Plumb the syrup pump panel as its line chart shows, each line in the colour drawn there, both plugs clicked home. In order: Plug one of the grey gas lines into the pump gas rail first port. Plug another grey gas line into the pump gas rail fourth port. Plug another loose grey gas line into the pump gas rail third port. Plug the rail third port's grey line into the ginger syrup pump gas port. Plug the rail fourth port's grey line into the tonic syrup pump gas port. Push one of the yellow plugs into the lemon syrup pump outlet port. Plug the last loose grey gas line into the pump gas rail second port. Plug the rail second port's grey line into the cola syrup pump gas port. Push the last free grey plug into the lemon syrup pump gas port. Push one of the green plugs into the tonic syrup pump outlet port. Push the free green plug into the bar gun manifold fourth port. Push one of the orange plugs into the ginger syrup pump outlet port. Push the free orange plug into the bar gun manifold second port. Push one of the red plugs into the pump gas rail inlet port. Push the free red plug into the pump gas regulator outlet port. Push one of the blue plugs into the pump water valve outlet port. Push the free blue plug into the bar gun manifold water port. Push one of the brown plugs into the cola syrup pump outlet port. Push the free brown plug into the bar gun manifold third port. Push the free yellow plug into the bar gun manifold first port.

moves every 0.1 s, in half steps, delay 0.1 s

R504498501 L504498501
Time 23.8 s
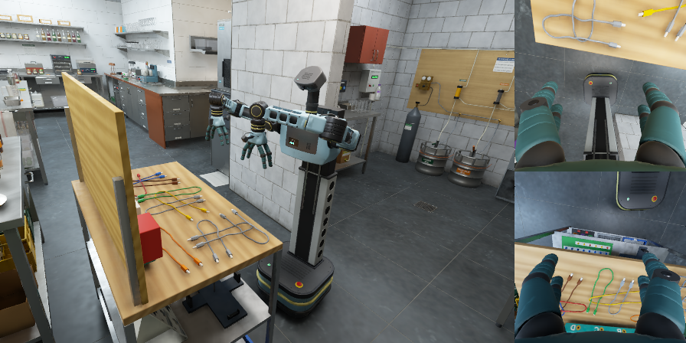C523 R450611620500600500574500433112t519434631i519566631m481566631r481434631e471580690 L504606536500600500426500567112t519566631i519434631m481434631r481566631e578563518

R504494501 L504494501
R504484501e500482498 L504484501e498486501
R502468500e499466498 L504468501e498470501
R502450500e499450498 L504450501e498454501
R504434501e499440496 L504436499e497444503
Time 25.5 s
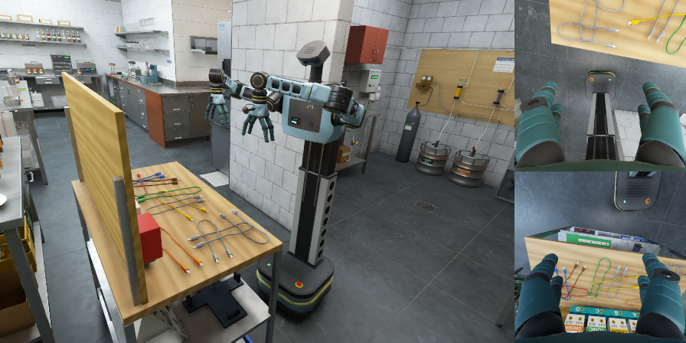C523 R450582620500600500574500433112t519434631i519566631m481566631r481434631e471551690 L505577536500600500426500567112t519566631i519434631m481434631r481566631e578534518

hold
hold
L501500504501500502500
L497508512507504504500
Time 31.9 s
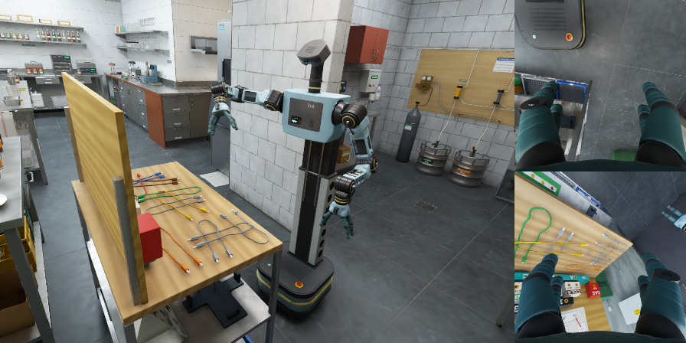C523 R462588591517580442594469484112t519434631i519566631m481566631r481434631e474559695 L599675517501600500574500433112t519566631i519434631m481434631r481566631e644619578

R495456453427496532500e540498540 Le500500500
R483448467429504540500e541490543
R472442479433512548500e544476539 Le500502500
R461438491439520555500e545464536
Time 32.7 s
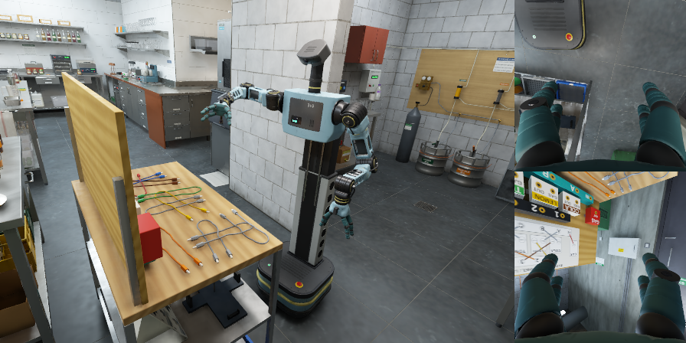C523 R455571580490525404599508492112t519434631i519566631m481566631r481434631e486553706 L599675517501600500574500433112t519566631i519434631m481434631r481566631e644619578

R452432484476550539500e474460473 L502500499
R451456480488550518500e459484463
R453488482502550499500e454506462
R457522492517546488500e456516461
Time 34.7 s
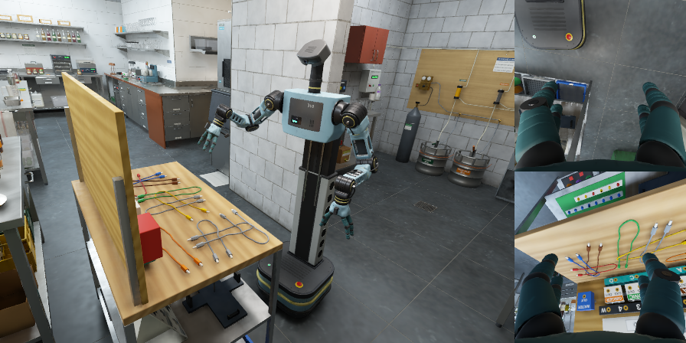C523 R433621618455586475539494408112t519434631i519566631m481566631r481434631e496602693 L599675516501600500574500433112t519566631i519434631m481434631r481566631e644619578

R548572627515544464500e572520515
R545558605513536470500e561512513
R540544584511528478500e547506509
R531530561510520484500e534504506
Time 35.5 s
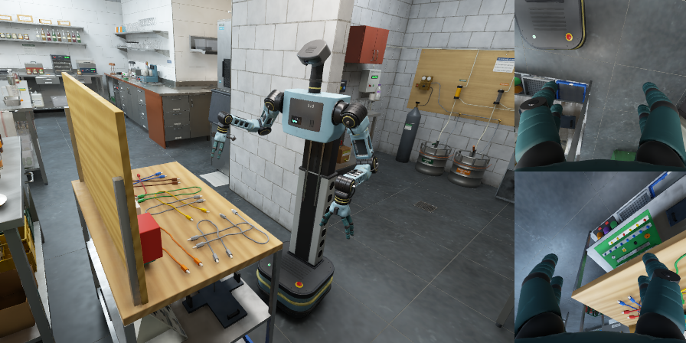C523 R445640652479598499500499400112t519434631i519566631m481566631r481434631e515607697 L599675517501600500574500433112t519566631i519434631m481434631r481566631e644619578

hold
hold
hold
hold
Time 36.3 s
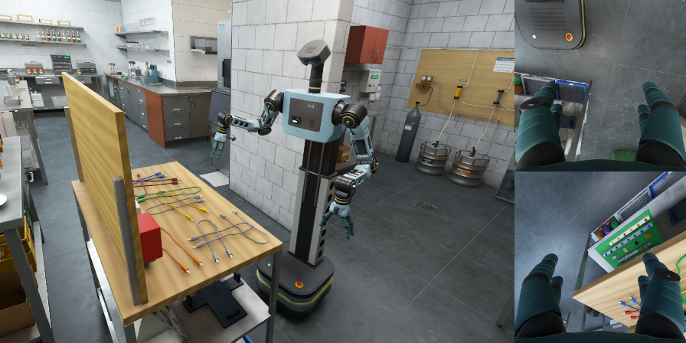C523 R445640652479598500499500400112t519434631i519566631m481566631r481434631e515607697 L599675517501600500574500433112t519566631i519434631m481434631r481566631e644619578

hold
hold
B501500501
B506501508
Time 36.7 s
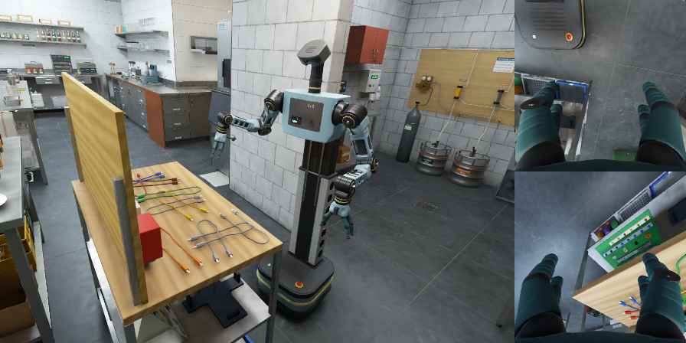C523 R445640652479598500499500400112t519434631i519566631m481566631r481434631e515607697 L599675517501600500574500433112t519566631i519434631m481434631r481566631e644619578

B515503520
B525505533
B534507545
B542509556
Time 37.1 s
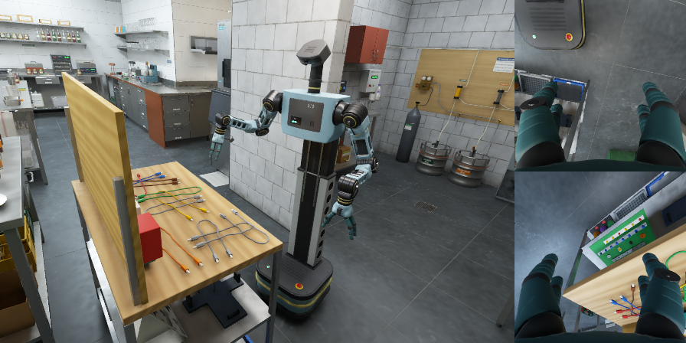C523 R442640641479598498504499400112t519434631i519566631m481566631r481434631e508607689 L602675514500600500577500437112t519566631i519434631m481434631r481566631e644619576

B549510565
B554512571
B557513576
B559514579
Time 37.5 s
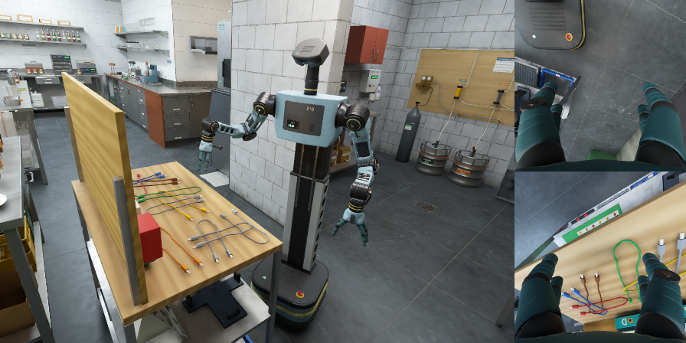C523 R431641596480598495523500403112t519434631i519566631m481566631r481434631e488607656 L612675501501600500587500452112t519566631i519434631m481434631r481566631e642619570

B559514579
B558513577
B555512573
R503498505500500500500 B550511567
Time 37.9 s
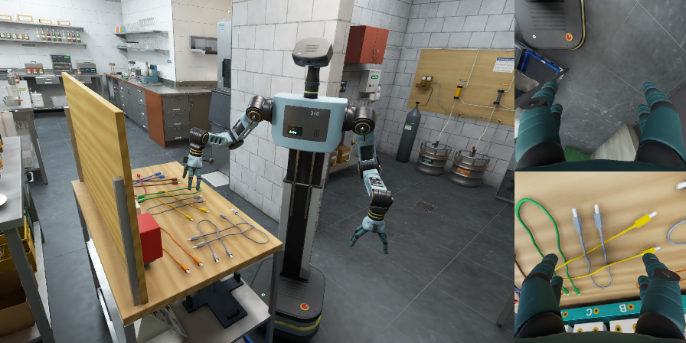C523 R430641539481598491544500410112t519434631i519566631m481566631r481434631e472607611 L628675488500600501596500473112t519566631i519434631m481434631r481566631e641619563

B544510558
B536508548
B528506537
R501498504 B518503525
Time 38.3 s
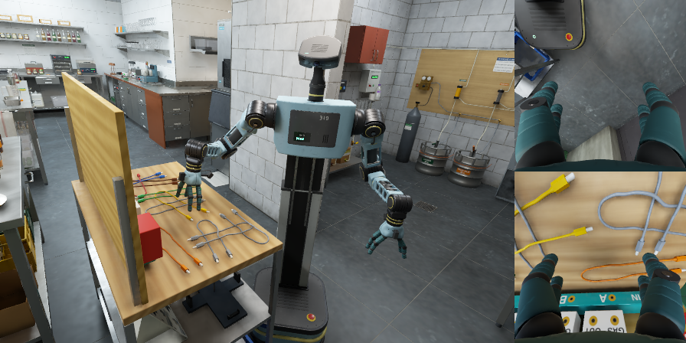C523 R438641497483598488559500419112t519434631i519566631m481566631r481434631e466607575 L642675480500600501599500490112t519566631i519434631m481434631r481566631e642619557

B509501512
L499498504498500500500
hold
L500498502
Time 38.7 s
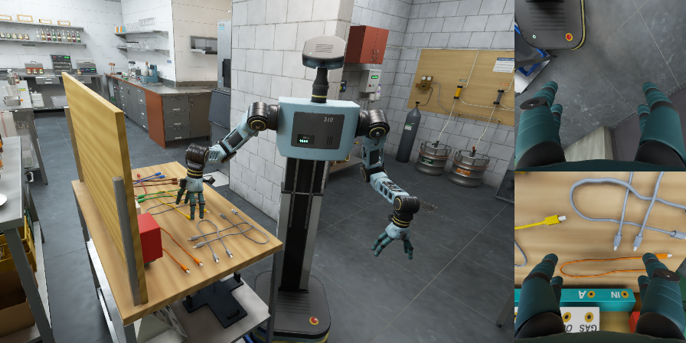C523 R441641486484598487563500422112t519434631i519566631m481566631r481434631e466607566 L646675479500600501600500495112t519566631i519434631m481434631r481566631e642619556

hold
hold
hold
hold
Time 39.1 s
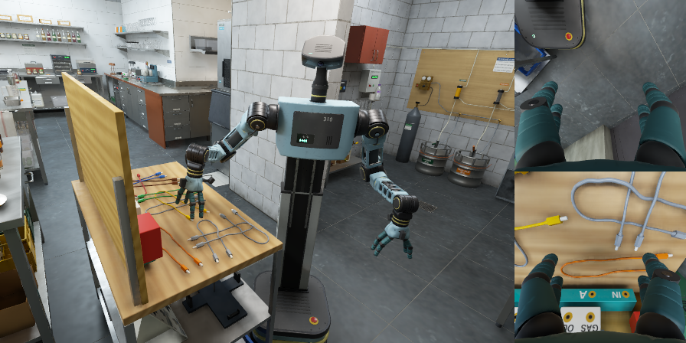C523 R441641487484598487563500422112t519434631i519566631m481566631r481434631e466607566 L646675479500600500600500495112t519566631i519434631m481434631r481566631e642619556

hold
R515510487503502497500t500509500i500491500m500491500r500509500
R532524471506504491500t500512500i500488500m500488500r500512500
R556542448512506486500t500511500i500489500m500489500r500511500
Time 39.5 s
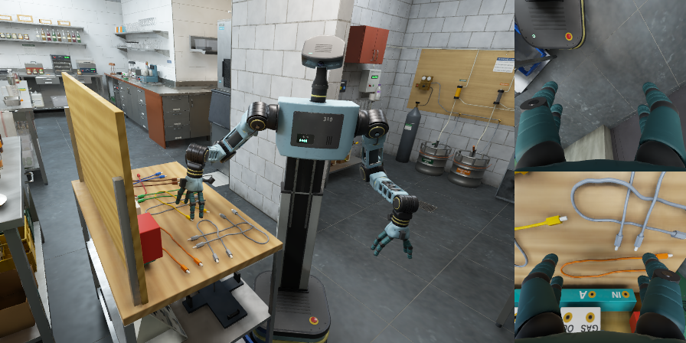C523 R442641486484598487563500422112t519436631i519564631m481564631r481436631e466607565 L646675480500600500600500495112t519566631i519434631m481434631r481566631e642619556

R572554433515508481500t500511500i500489500m500489500r500511500
R574556431513510480500t500511499i500489500m500489500r500511500
R566548438511508482500t500511495i500489497m500489497r500511497
R552538453508506485500t500512487i500489491m500489491r500510491
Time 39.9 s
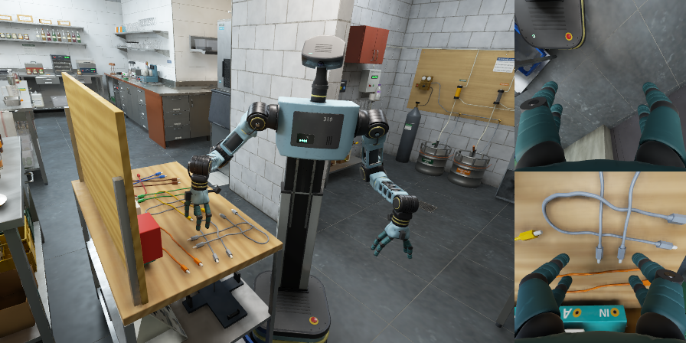C523 R450648478491599494560501420085t519450631i519551632m481551632r481449632e463611554 L646675480500600500600500495112t519566631i519434631m481434631r481566631e642619556

R539526466505504489500t500516482i500486484m500486484r500514484
R523516481t500513485i500485483m500485483r500515483
Rt500507493i500488487m500488487r500512487
Rt500503497i500495494m500495494r500505494
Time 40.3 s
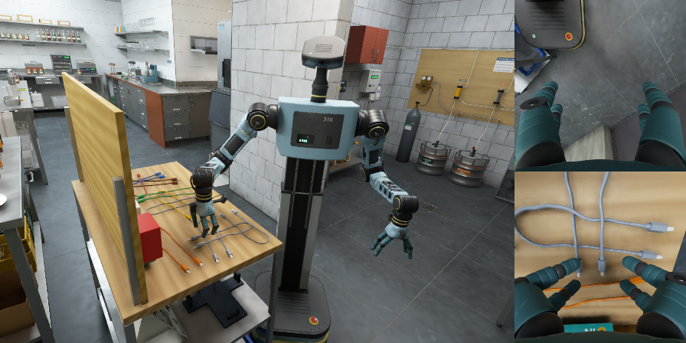C523 R459655470499600500556500417046t519471614i519533618m481533618r481467618e464613545 L646675479500600500600500495112t519566631i519434631m481434631r481566631e642619556

R502498500500500500500i500497497m500497497r500503497
Rt500504498i500495498m500495498r500505498
Rt500500499i500499499m500499499r500501499
R501500502t500504498i500495498m500495498r500506498
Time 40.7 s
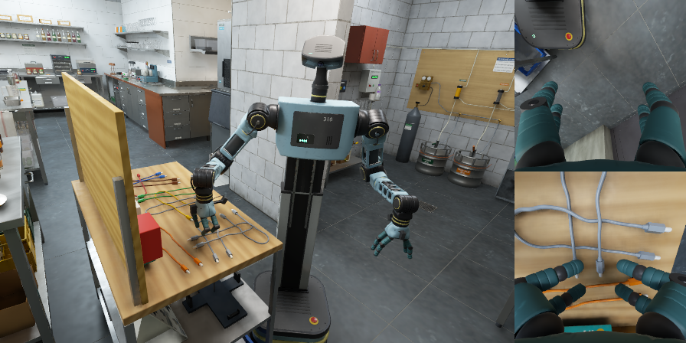C523 R460655470500600500556500417036t519474611i519526612m481526612r481474612e465613545 L646675479500600500600500495112t519566631i519434631m481434631r481566631e642619556

Rt500499501i500502500m500502500r500499500
R501502502t500503499i500499498m500499498r500501498
R505514505t500506499i500498498m500497498r500505498
R508532508500498498500t500502499i500498499m500498499r500502499
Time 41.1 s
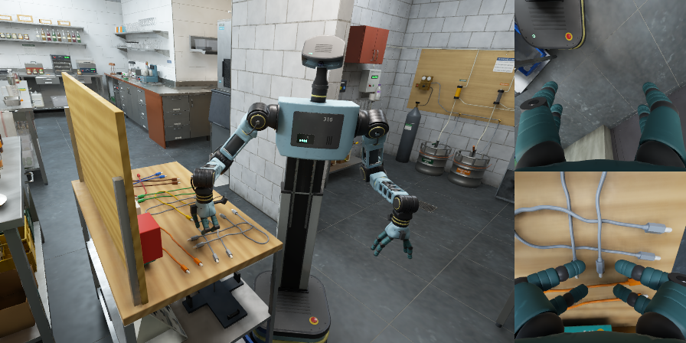C523 R460655470500600500556500417033t519476610i519525610m481525610r481476610e465613545 L646675479500600500600500495112t519566631i519434631m481434631r481566631e642619556

R514554512t500504499i500495499m500495499r500505499
R515566514500498498500t500503498i500494498m500495498r500505498
R514568512500498498500t500502500i500496500m500497500r500503500
R510558509t500503499i500495498m500495498r500505498
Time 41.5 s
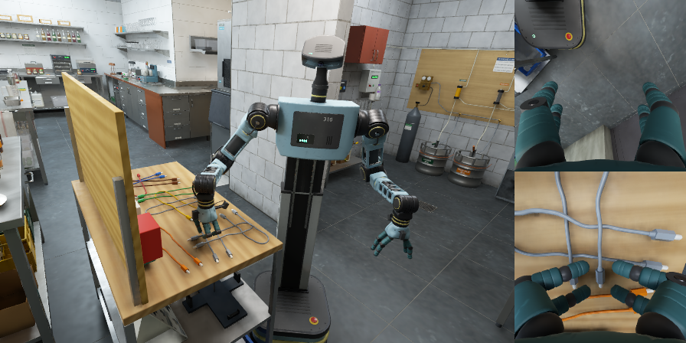C523 R461662471501600500557500418023t519481609i519520609m481520609r481481609e466614547 L646675479500600500600500495112t519566631i519434631m481434631r481566631e642619556

R505542505t500500501i500500501m500500501r500499501
R503528505500500500500r500499501
R501514502
hold
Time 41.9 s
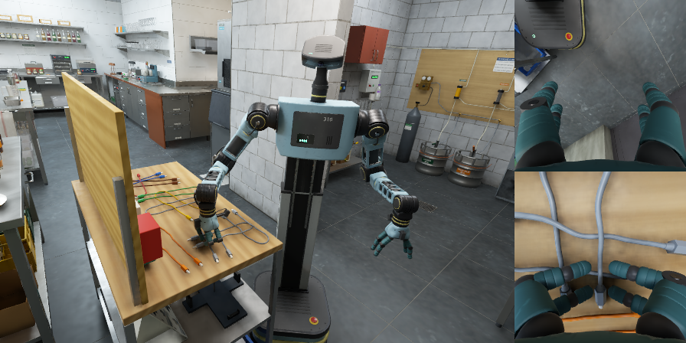C523 R462670472501600501558500418019t519482609i519517608m481518608r481483608e468615548 L646675479500600500600500495112t519566631i519434631m481434631r481566631e642619556

hold
hold
hold
hold
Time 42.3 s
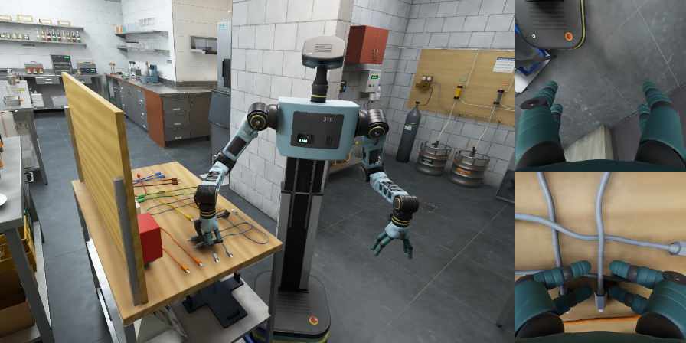C523 R463672472501600501558500418020t519482609i519518609m481519609r481482609e468615548 L646675479500600500600500495112t519566631i519434631m481434631r481566631e642619556

hold
R501498502
hold
hold
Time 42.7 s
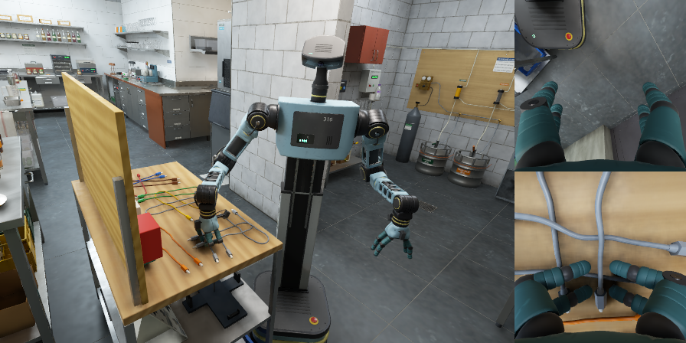C523 R463671472501600501558500418020t519482609i519518609m481519609r481482609e468615548 L646675479500600500600500495112t519566631i519434631m481434631r481566631e642619556

hold
R500502502
R500506502
R500510502
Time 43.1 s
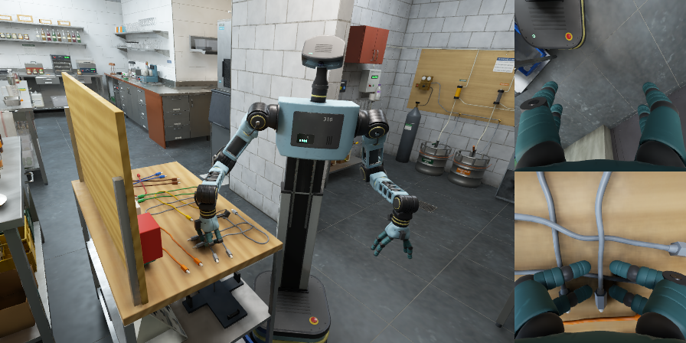C523 R463671472501600501558500418020t519482609i519518609m481519609r481482609e468615548 L646675479500600500600500495112t519566631i519434631m481434631r481566631e642619556

R502512500
R502514500
R502514500
R500498502
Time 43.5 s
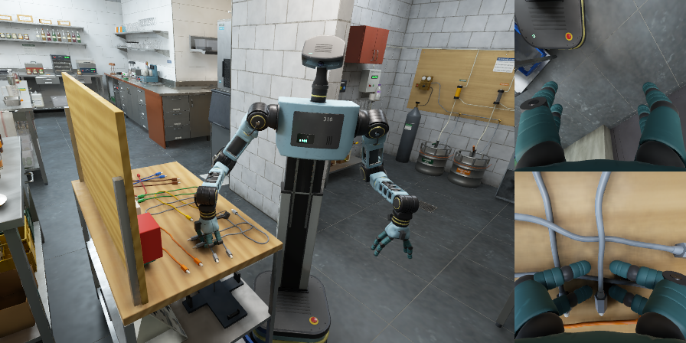C523 R463673472501600501557500418020t519482609i519518609m481518609r481482609e468615548 L646675479500600500600500495112t519566631i519434631m481434631r481566631e642619556

Rr500499501
hold
hold
Rm500500501
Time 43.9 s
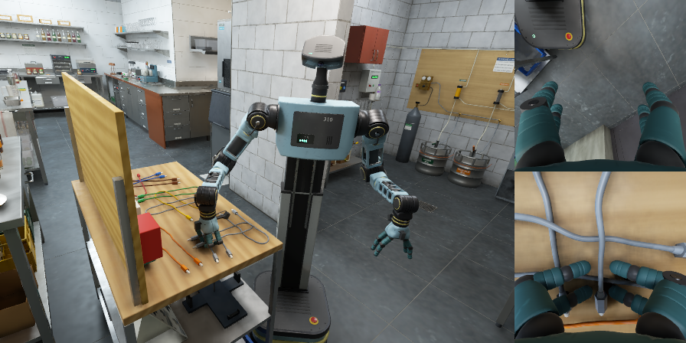C523 R462673472501600501558500418021t519482609i519519609m481519609r481482609e468615548 L646675479500600500600500495112t519566631i519434631m481434631r481566631e642619556

Rr500499501
R502500500t500505500i500495500m500495500r500505500
hold
R502500499t500505500i500495500m500495500r500505500
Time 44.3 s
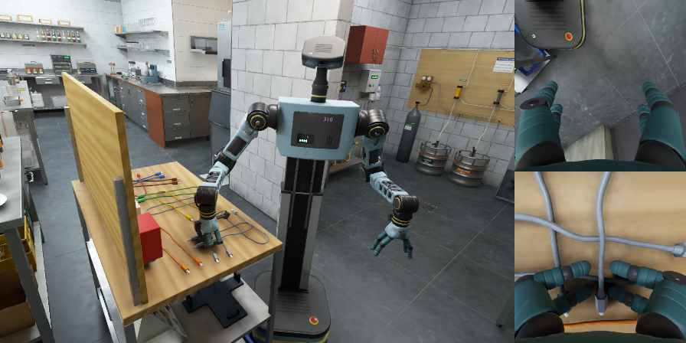C523 R462673472501600501558500418019t519483609i519518609m481518609r481482609e468615548 L646675479500600500600500495112t519566631i519434631m481434631r481566631e642619556

Rt500505500i500495500m500495500r500505500
R502500500t500505500i500495500m500495500r500505500
Rt500505500i500495500m500495500r500505500
Rt500505500i500495500m500495500r500505500
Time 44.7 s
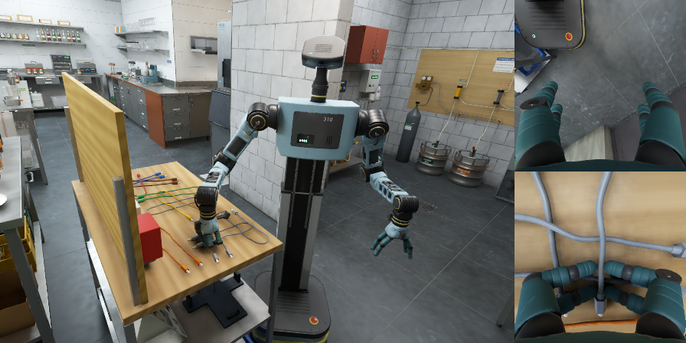C523 R463673472501600501558500418006t519490609i519511609m481512609r481489609e468615548 L646675479500600500600500495112t519566631i519434631m481434631r481566631e642619556

R500502502t500505500i500495500m500501500r500499500
Rt500504497i500494496m500495497r500505497
Rt500510491i500485487m500485488r500515488
Rt500515485i500478478m500479480r500521480
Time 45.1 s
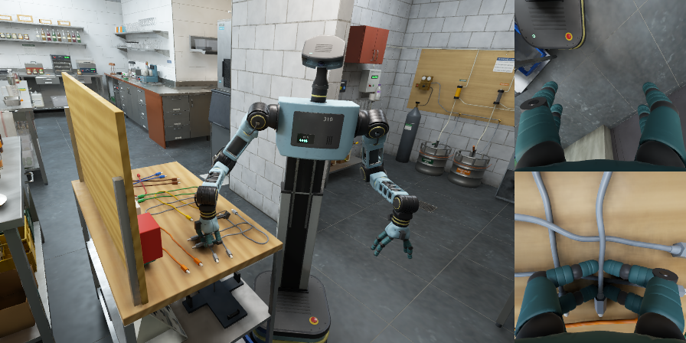C523 R463673472501600501558500418003t519491611i519511611m481511610r481490610e468615548 L646675480500600500600500495112t519566631i519434631m481434631r481566631e642619556

Rt500516484i500477476m500478477r500522477
Rt500516485i500478477m500478478r500521478
Ri500478478
hold
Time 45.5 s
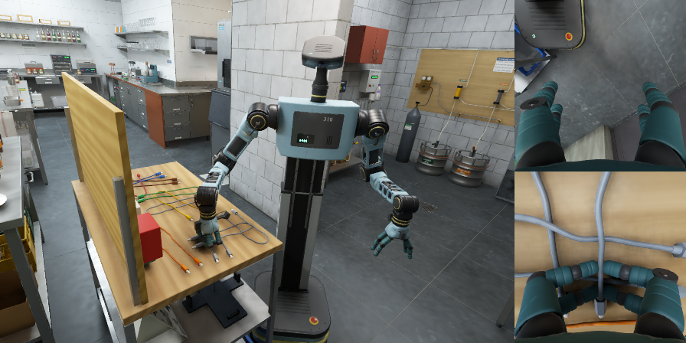C523 R463673472501600501558500418002t519492609i519510609m481509609r481491609e468615548 L646675479500600500600500495112t519566631i519434631m481434631r481566631e642619556

hold
hold
R502482500
R501462504500502500500
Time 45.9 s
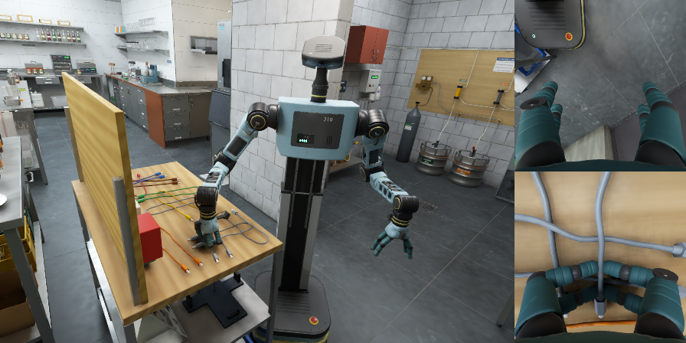C523 R463673472501600501558500418002t519492609i519510609m481509609r481491609e468615548 L646675479500600500600500495112t519566631i519434631m481434631r481566631e642619556

R499440520500520500500
R496434540500542500500
R498444559500564502500
R497458571501576502500
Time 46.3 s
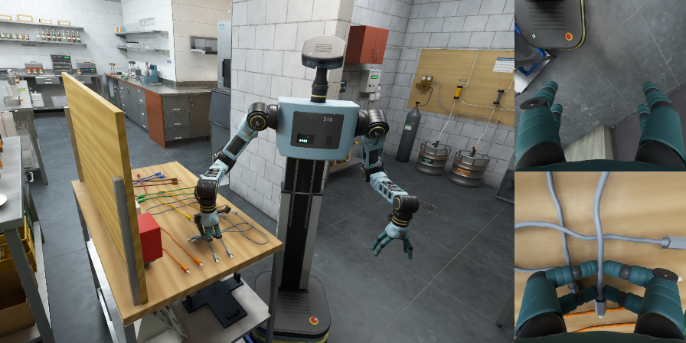C523 R462665474501600500550500413002t519492609i519510609m481509609r481491609e468615551 L646675479500600500600500495112t519566631i519434631m481434631r481566631e642619556

R502474579501584502500
R506482580502586500500
R513488581502586500500e582512559
R519492583502586500500
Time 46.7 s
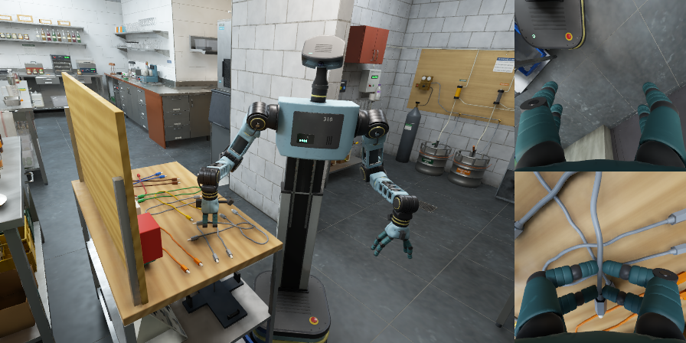C523 R462660486501600500507499400002t519492609i519510609m481509609r481491609e476616561 L646675479500600500600500495112t519566631i519434631m481434631r481566631e642619556

R523496584502586500500
R525502582501584502500
R523524575502578500500
R521548565502566500500
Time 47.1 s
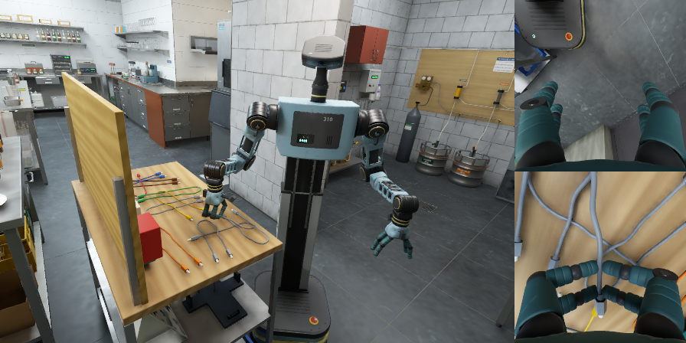C523 R466659500500600499460500409002t519492609i519510609m481509609r481491609e492617570 L646675480500600500600500495112t519566631i519434631m481434631r481566631e642619556

R514562545502544500500
R509562523502524500500
R502550509
R500538502m500479479
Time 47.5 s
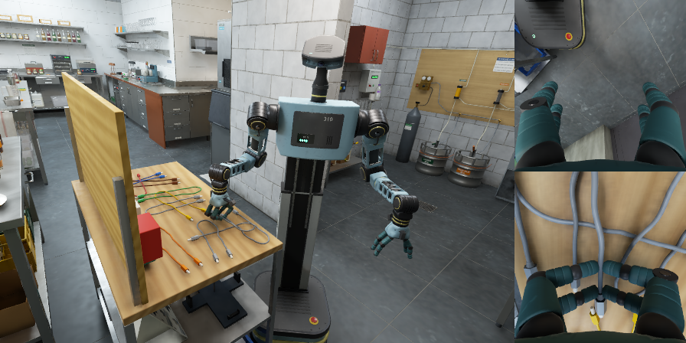C523 R468667508500600500434500425002t519492609i519510609m481509609r481491609e504615576 L646675480500600500600500495112t519566631i519434631m481434631r481566631e642619556

R500522500
hold
hold
hold
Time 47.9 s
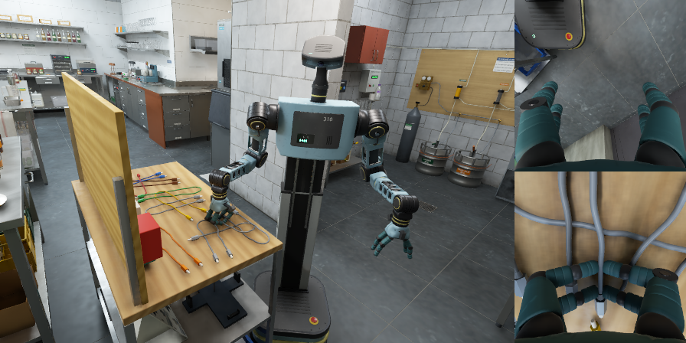C523 R468672508500600500433500426002t519492609i519510609m481509609r481491609e505615575 L646675480500600500600500495112t519566631i519434631m481434631r481566631e642619556

hold
hold
R500502500
hold
